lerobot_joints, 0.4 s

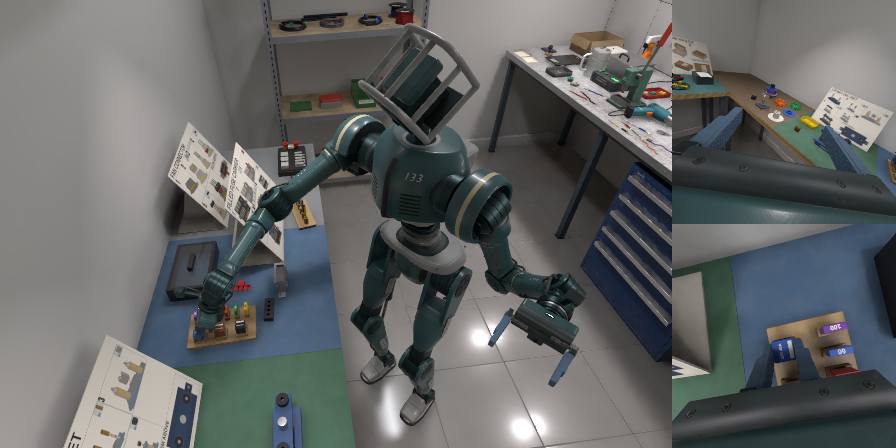R joints 65 14 -69 44 -143 69 66, 683 -220 50, 40 -24 -88, -53 -85 0, 28. L joints -23 6 78 140 -94 63 -31, 272 482 311, 99 11 -7, 11 -99 5, 110. Torso joints 483. Base. Camera 799 581 1029, -48 -59 -65, -76 65 -4
{"right_j1.pos": 64.7, "right_j2.pos": 14.4, "right_j3.pos": -68.7, "right_j4.pos": 44.2, "right_j5.pos": -142.6, "right_j6.pos": 68.7, "right_j7.pos": 65.7, "right_grip.pos": 25, "left_j1.pos": -23.2, "left_j2.pos": 5.7, "left_j3.pos": 78.0, "left_j4.pos": 140.3, "left_j5.pos": -93.5, "left_j6.pos": 63.0, "left_j7.pos": -30.8, "left_grip.pos": 100, "t1.pos": 482.8, "forward.pos": 0.0, "left.pos": 0.0, "turn_left.pos": 0.0}

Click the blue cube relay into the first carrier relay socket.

{"right_j1.pos": 65.2, "right_j2.pos": 15.5, "right_j3.pos": -68.6, "right_j4.pos": 46.7, "right_j5.pos": -142.3, "right_j6.pos": 70.6, "right_j7.pos": 66.1, "right_grip.pos": 17, "left_j1.pos": -23.2, "left_j2.pos": 5.6, "left_j3.pos": 78.1, "left_j4.pos": 140.3, "left_j5.pos": -93.4, "left_j6.pos": 63.0, "left_j7.pos": -30.8, "left_grip.pos": 100, "t1.pos": 482.8, "forward.pos": 0.0, "left.pos": -0.2, "turn_left.pos": 0.0}
